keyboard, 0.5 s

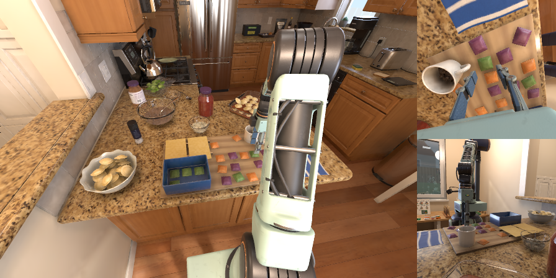R 231 557 549, 0 100 -1, 6 -1 -100, 56. Base. Camera 1554, 0 68 73, 100 0 0

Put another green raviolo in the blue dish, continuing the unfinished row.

> f14
